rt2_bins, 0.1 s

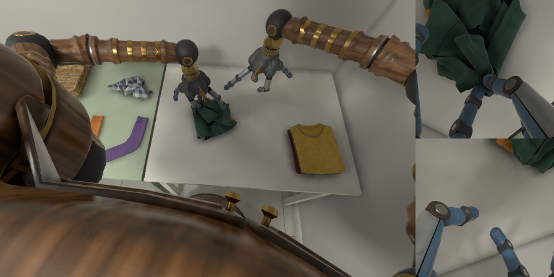R 710 32 175, 0 0 -100, 82 57 0, 34, tips 0 -27 179, 146 0 157, 0 27 179, -146 0 158. L 556 255 118, 3 -10 -99, -99 -11 -2, 0, tips 0 10 181, 115 0 177, -1 -10 182, -115 0 177. Base. Camera 94 25 870, 38 15 -91, 37 -93 0

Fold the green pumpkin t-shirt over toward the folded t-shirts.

0 128 128 126 128 128 142 211 128 128 128 128 128 128 128 128 128 128 128 128 123 129 129 129 127 121 255 128 128 128 128 128 128 128 128 128 128 128 128 128 128 128
